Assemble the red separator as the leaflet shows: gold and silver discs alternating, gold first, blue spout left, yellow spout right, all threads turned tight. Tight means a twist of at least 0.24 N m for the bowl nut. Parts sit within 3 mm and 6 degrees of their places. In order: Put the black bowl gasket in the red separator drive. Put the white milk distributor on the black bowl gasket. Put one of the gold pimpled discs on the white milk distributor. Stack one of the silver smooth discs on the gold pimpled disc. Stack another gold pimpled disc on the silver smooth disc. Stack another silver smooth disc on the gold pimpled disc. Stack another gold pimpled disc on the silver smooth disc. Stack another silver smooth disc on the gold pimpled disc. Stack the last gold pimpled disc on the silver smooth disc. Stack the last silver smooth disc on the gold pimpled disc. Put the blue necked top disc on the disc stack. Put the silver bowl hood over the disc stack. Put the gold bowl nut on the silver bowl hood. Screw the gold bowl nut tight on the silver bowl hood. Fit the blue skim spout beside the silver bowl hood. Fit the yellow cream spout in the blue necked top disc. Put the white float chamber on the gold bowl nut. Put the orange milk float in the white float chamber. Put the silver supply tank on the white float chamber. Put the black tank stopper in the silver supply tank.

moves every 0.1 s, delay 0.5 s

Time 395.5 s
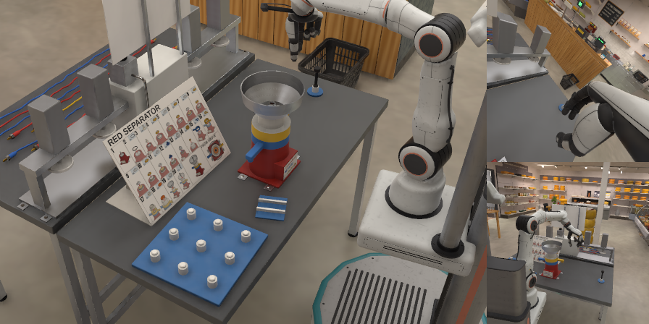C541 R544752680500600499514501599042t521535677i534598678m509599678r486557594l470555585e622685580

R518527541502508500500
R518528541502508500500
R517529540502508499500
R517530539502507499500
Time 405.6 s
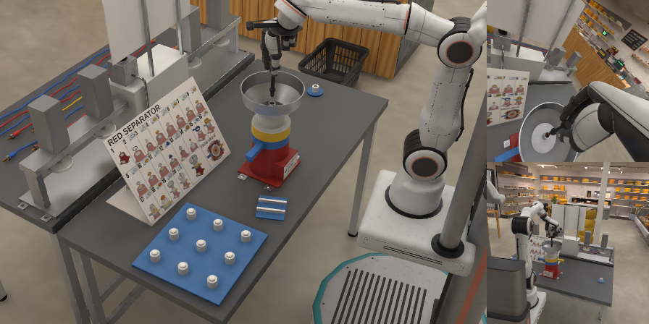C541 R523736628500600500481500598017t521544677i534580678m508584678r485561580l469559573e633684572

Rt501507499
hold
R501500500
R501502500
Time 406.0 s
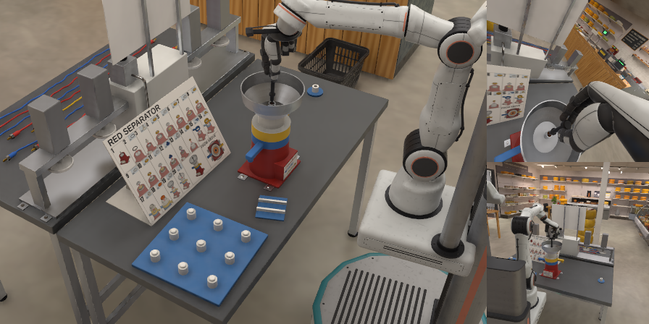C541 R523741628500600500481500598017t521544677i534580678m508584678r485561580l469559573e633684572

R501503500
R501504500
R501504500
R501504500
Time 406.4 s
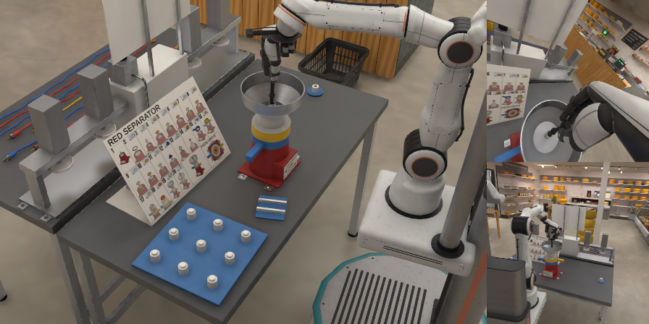C541 R523741629500600500481500598017t521544677i534580678m508584678r485561580l469559573e633684572

R501505500
R500505500
R500504501
R501504501
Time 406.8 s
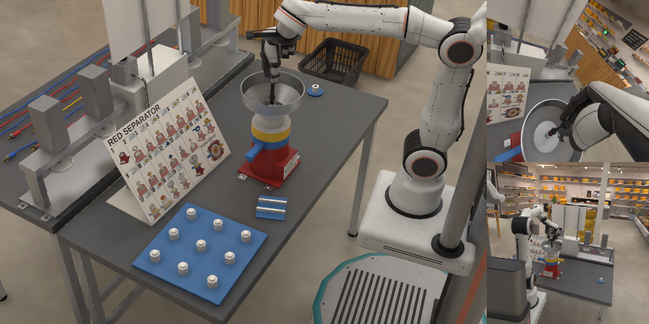C541 R523743629500600500481500598017t521544677i534580678m508584678r485561580l469559573e633684572

R501505500
R501505500
R501504500
R501504500
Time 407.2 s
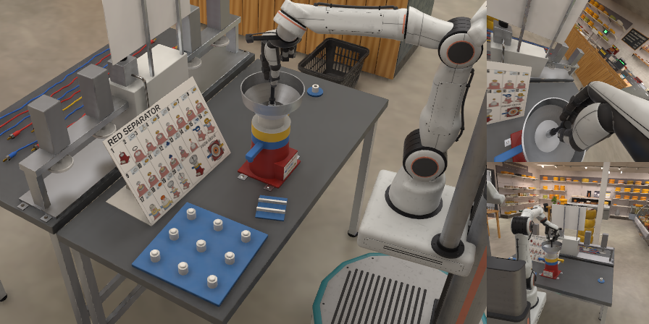C541 R523745628500600500481500598017t521544677i534580678m508584678r485561580l469559573e633684572

R500504500
R501499500t500508498
R501498500m500495498
hold
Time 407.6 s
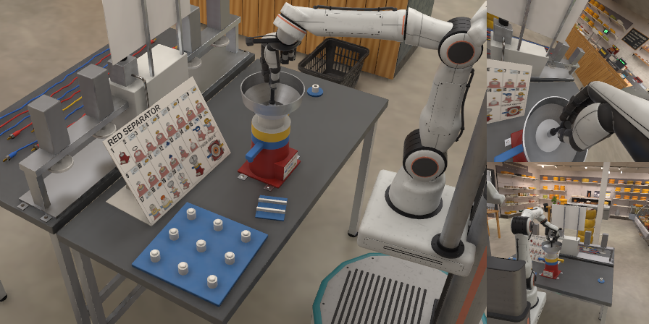C541 R523748628500600500482500598017t521544677i534580678m508584678r485561580l469559573e633684572

hold
hold
hold
Rt500507498
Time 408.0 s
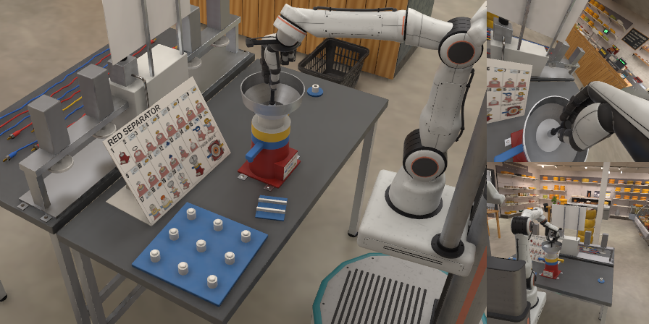C541 R523748628500600500482500598016t521544677i534580678m508584678r485561580l469559573e633684572

Rt500503499i500499500m500498499
Rt500499500i500501500m500501500
Rt500499500i500501500
Rt500498500i500502500m500502500
Rt500498500i500503500m500502500
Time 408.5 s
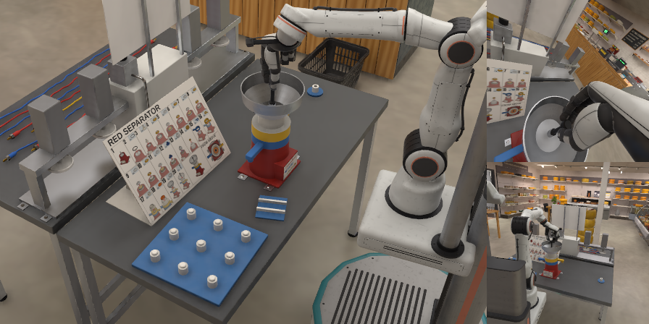C541 R523748628500600500481500598016t521544677i534580678m508584678r485561580l469559573e633684572

Rt500496500i500505500m500505500r500500501l500500501
Rt500492500i500514500m500510500r500500504l500500504
Rt500488500i500518500m500514500r501497508l501497507
Rt500485500i500520500m500517500r500498505l501498505
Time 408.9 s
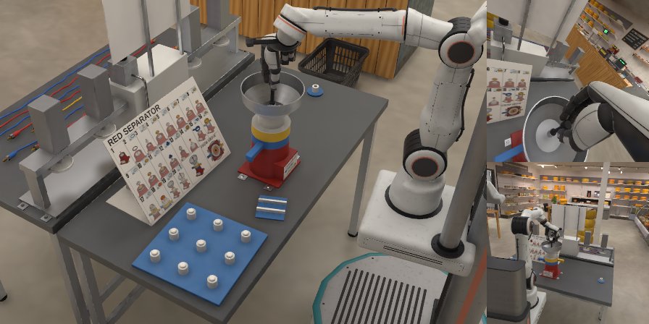C541 R523748628500600500481500598019t521542677i534581678m508585678r485561580l469559573e633684572

Rt500483500i500519500m500518500r500497508l502496505
Rt500482500i500518500m501518500r500498507l501498504
Rt500485500i500515500m501515500r500498505
Rt500492500r500500503l501500502
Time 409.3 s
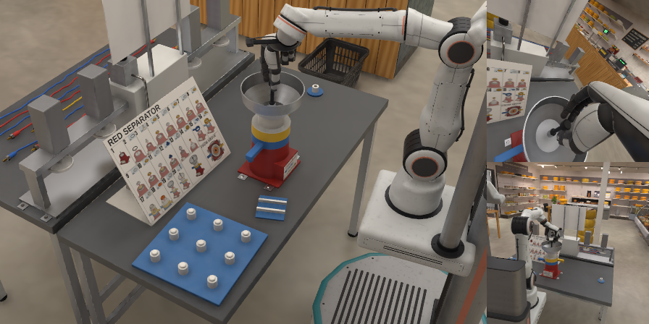C541 R523748628500600500481500598034t521536677i534591678m508593678r485561582l468559575e633684572

Rl501501502
hold
hold
hold
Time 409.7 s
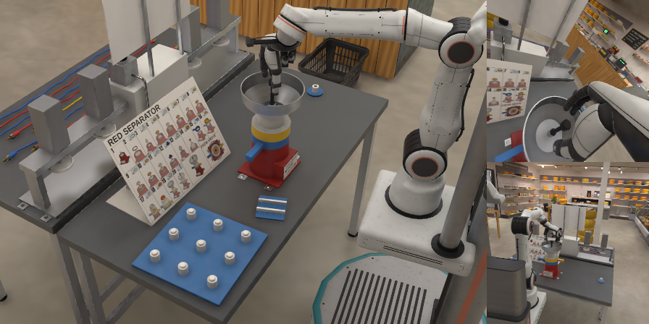C541 R523748628500600500481500598079t521515677i534615678m509616678r486557592l470555582e633684572

hold
R501489500
R501476500
R506468498
R512467495
R522469489
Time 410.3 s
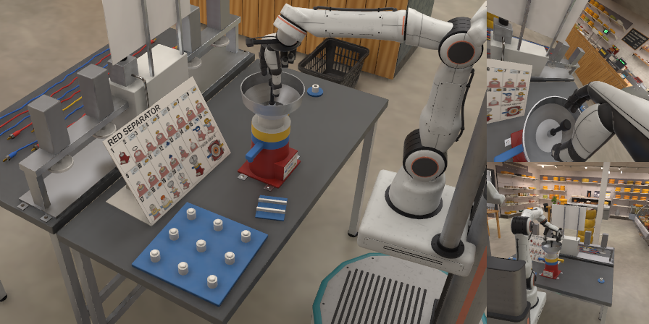C541 R523748628500600500481500598090t521510677i534621678m509622678r486557594l470555584e633684572

R530474485
R531483485
R525491488
R515498493
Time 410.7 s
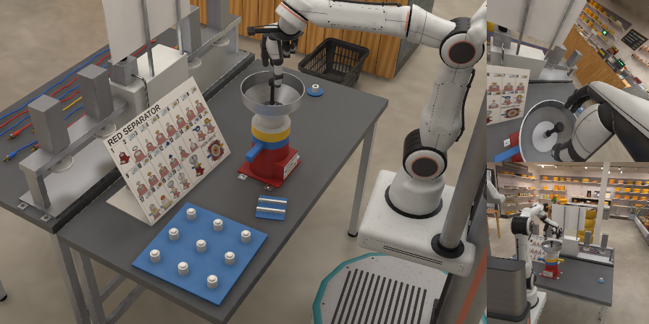C541 R524738628500600500481500598090t521510677i534621678m509622678r486557594l470555584e634684572

hold
R500501500
hold
hold
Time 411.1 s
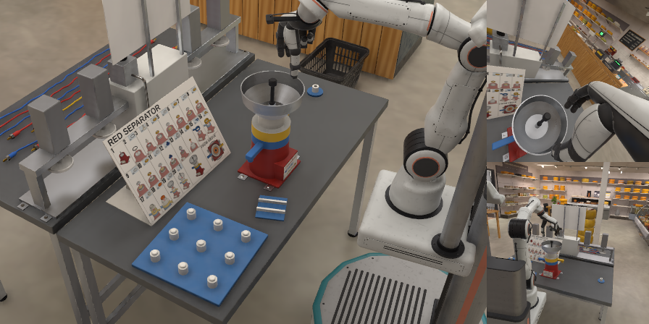C541 R536728622499600501481499598090t521510677i534622678m509622678r486557594l470555584e644686570

hold
hold
R501502499t500503500i500496500m500496500
R500504497t500509500i500490500m500490500
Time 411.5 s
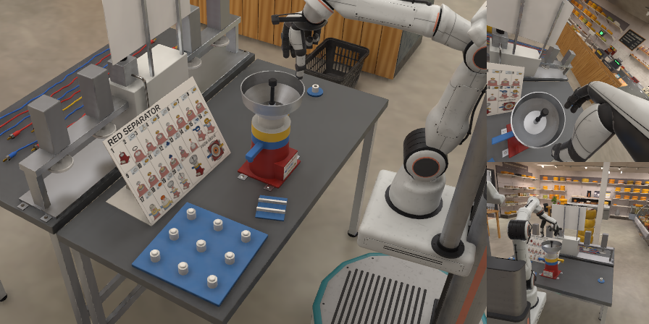C541 R538728621500600501481499598090t521510677i534622678m509622678r486557594l470555584e648686569

R500506496t500511500i500488500m500488500
R500507496t500510500i500488500m500488500
R499508495t500510500i500488500m500488500
R499509495t500510500i500488500m500488500
R499510495t500510500i500488500m500488500
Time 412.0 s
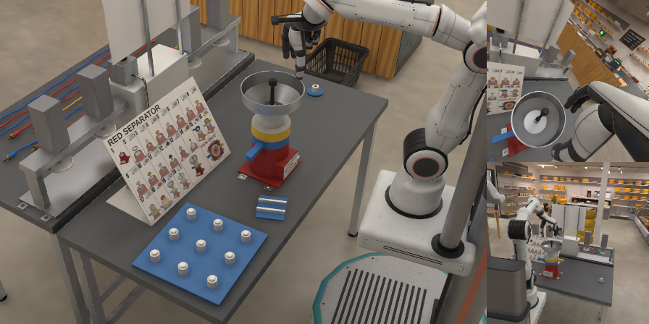C541 R538729620500600500481500598087t521512677i534619678m509620678r486557594l470555584e648686569

R499510494t500511500i500493500m500490500
R499510494t500511500i500494500m500495500
R500510494t500501499i500498500m500499500
R500510494t500504498i500495499m500497499r500500498l500500499
